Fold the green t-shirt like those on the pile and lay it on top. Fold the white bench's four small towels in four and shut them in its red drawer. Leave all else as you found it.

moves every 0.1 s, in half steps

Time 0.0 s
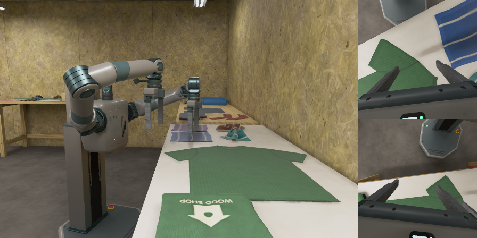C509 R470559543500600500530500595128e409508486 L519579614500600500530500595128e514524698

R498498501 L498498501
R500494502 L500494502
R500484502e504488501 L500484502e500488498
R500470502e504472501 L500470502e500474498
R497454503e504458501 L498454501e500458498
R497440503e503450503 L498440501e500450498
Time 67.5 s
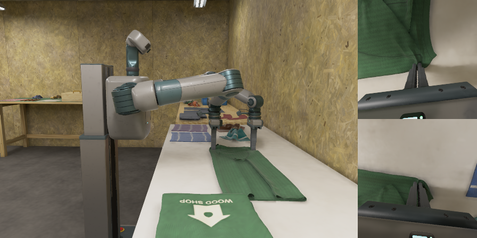C509 R546604604500600500501500600005e550508524 L602603603500600499501501600005e547508662

hold
R498502493
hold
R499502496498500500490 L497502495500500500490
hold
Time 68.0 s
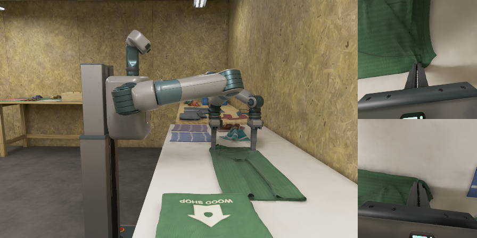C509 R546604603500600500501500600004e550508523 L602603602500600500501500600004e547508661

hold
L499500498
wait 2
R497468489 L497468489
R497436479 L497436479
R498408468502500500500 L498406468
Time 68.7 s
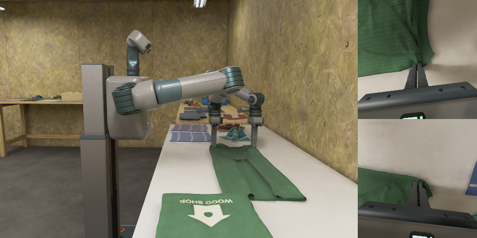C509 R547598601500600499501501600004e549505522 L602598600500600499501501600004e547506661

R495398462e488438450 L495398462e497450470
R495400455e485438443 L497398454
R496402450502498500500e484442438 L497402448502500499500
R496406441e483448430 L496406441
R496408435502500500500 L496408435504500499500
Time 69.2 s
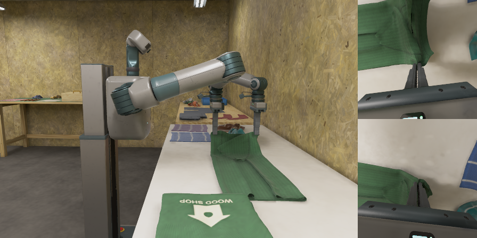C509 R546577591500600501501499600004e546492509 L602577590501600500500500600004e546494653

R495412429502500500500 L495412431
R494416424502500500500 L494416424504502501500
R494422418504500501500 L496422419
R495428414 L495426414504500499500e497476404
R494432410504500501500 L494432410504500499500e495478396
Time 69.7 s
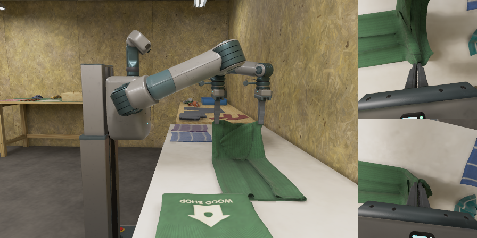C509 R546560574500600504501496600004e541484490 L601560573500600503501497600004e546488638

R495438406504500501500 L493438405504500499500e493484387
R494444402504500501500e456488394 L494444402504500499500e491494380
R495452398504500501500e452496393 L494452400504500499500e488502373
R495458396504500499500e451504393 L495460398506500500500
R495466398506500500500e448512394 L495466398507500498500
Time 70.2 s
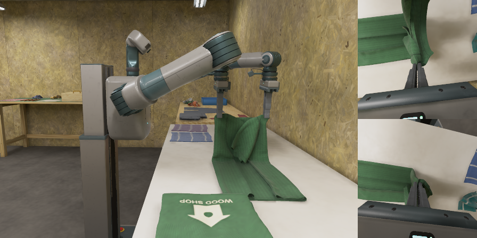C509 R546550553500600507501493600004e532481467 L601550552500600507501493600004e543485613

R493474403 L495476404
R495482414504500501500 L495482414505500497500
R495488429504500501500 L495488431504502499500
R497494456 L494492457
R497496479 L495496480
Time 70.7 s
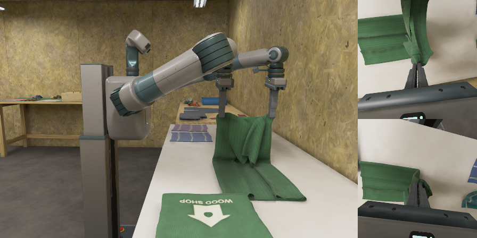C509 R545547537500599511501489599004e522485449 L601547535500599510501490599004e537492586

hold
hold
hold
hold
hold
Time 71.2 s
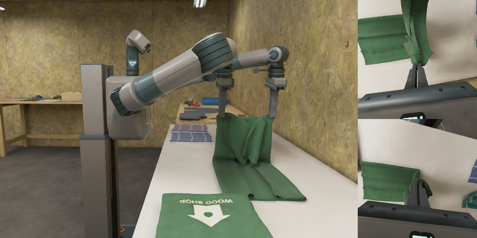C509 R546547537500599511501489599004e522485449 L601547535500599510501490599004e536493583

hold
R497498505
hold
L495498505
hold
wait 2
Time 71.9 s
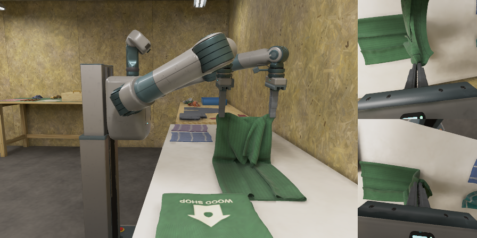C509 R545547537500599511501489599004e522485449 L601547535500599510501490599004e536493583

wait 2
R497498503
L494498507 B500499500
R498498508 L496498509
R498498508 L496498509 B500498500
R498498510 L495498513 B500497500
R497498512 L494498515 B500495500
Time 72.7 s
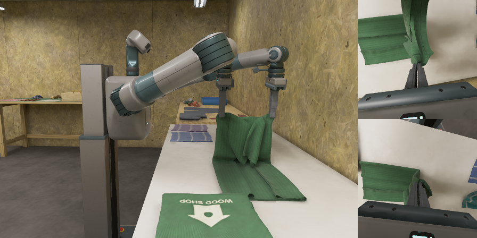C509 R545547537500599510501490599004e523485449 L601546535501599510501490599004e537492584

R497498514 L494498515 B500495500
R498498516 L494500515 B501495500
R498498518 L496500517 B501494500
R499498520 L497498522 B500493500
R497498520e507494514 L497498522 B500493500
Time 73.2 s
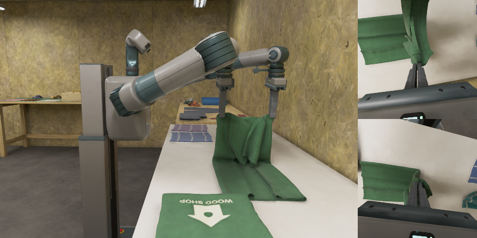C509 R546547537500599510501490599004e524484448 L601547535500599510501490599004e539490587

R495498521 L494496523 B501493500
R496498524 L496498526 B501492500
R498498526 L497498528 B500491500
R498498526 L497498528 B500490500
R495498528 L495496530 B501489500
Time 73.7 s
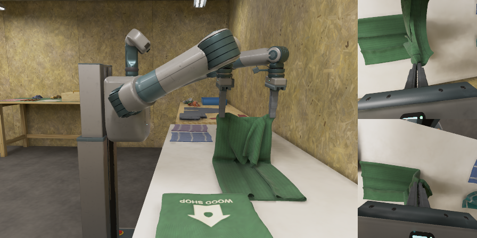C509 R546547537500599510501490599004e526482447 L601547535501599510501490599004e541488589

R497498530 L494498532e507488529 B501489500
R498498532 L496500532 B500488500
R498498534 L497498536 B500488500
R495498536 L495496536 B501488500
R497498536 L497496538 B501487500
